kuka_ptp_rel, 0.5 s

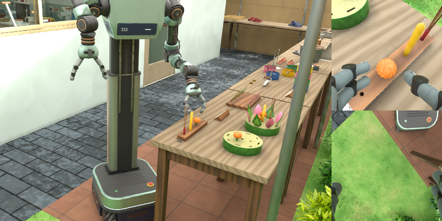R joints -32 147 125 -59 33 126, 401 -326 323, 0 0 -100, 0 100 0, 126, tips 0 -75 146, 12 74 147, -12 74 147. L joints -27 11 118 14 -50 83, 418 248 103, 64 -11 -76, -17 -98 0, 48, tips 0 33 146, 12 -32 147, -12 -32 147. Torso joints 832. Base. Camera 1879 -623 763, -84 40 -37, 40 91 6

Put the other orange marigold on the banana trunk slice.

R: PTP_REL {A1 -0.06, A2 0.07, A3 -0.08, A4 0.15, A5 -0.03, A6 -0.13}
L: PTP_REL {A1 2.39, A2 -2.20, A3 -4.07, A4 -0.89, A5 0.65, A6 -1.46}
L: GRIP(47.6)
